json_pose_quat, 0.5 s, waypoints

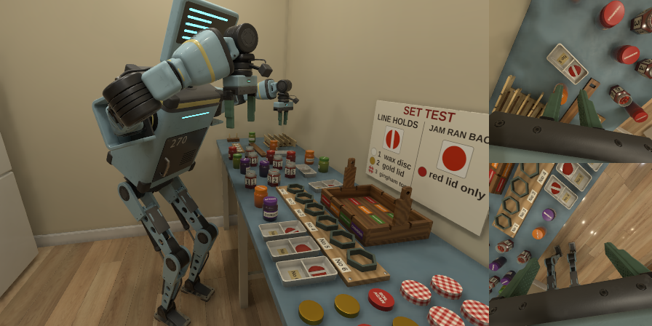R 489 -192 342, 0 0 -100, 0 -100 0, 110. L 327 592 200, 0 0 -100, -49 -87 1, 26. Base. Camera 844 -827 460, -45 83 -32, 88 48 -1
{"right": {"position": [0.489, -0.192, 0.342], "rotation": [0.001, -1.000, 0.000, 0.000], "gripper": 0.110}, "left": {"position": [0.327, 0.592, 0.200], "rotation": [0.003, 0.967, -0.253, -0.001], "gripper": 0.026}, "base": [0.000, 0.000, 0.000]}

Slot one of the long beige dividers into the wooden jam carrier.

{"left": {"position": [0.219, 0.760, 0.164], "rotation": [0.002, 0.923, -0.386, -0.001]}}
